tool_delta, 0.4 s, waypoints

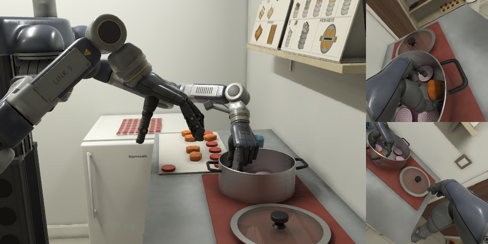R -34 219 738, 0 100 0, 98 0 22, 96, tips 15 -12 123, 21 106 124, 4 106 125, -13 107 122, -28 104 102. L 146 419 1051, -17 98 -4, -23 0 97, 40, tips 15 -9 125, 15 -84 125, 6 -44 74, -10 -40 66, -21 -39 59. Base. Camera 490, -1 25 97, 100 2 0

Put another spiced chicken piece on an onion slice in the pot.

R500500500t500500500 L500525427501500496505t500504500i500496500m500500500r500500500l500500499 B500500500
